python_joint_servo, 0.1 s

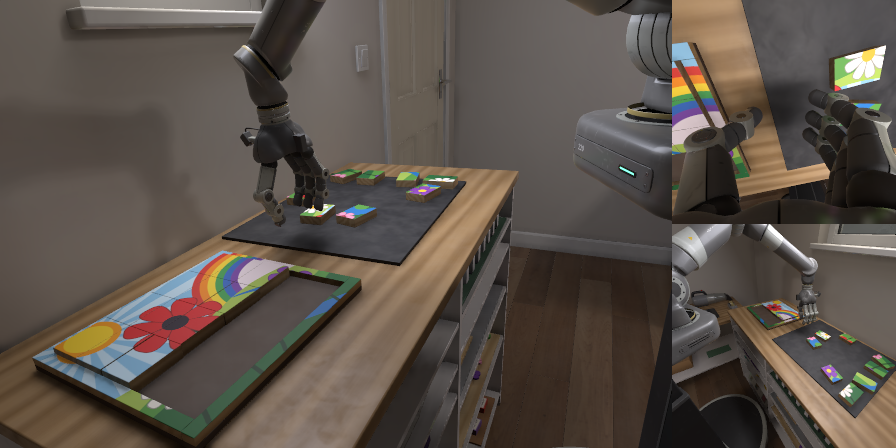R joints -9 58 -47 86 22 66 61, 622 -248 88, -7 -9 -99, -59 -80 11, 59, tips 0 -42 176, 30 40 178, 0 40 178, -30 40 178. Torso joints 845. Base. Camera 448 625 385, 10 -93 -36, -99 -7 -8
arm.servo_j([-0.164, 1.012, -0.827, 1.507, 0.390, 1.152, 1.064])
arm.gripper.move(0.059)
arm.move_thumb(0.000, -0.042, 0.176)
arm.move_index(0.030, 0.040, 0.178)
arm.move_middle(0.000, 0.040, 0.178)
arm.move_ring(-0.030, 0.040, 0.178)
torso.move(0.845)
base.move(0.000, 0.000, 0.000)

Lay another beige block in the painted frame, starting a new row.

arm.servo_j([-0.113, 1.058, -0.878, 1.458, 0.438, 1.234, 1.244])
arm.gripper.move(0.060)
arm.move_index(0.030, 0.041, 0.178)
arm.move_middle(0.000, 0.041, 0.178)
arm.move_ring(-0.030, 0.041, 0.178)
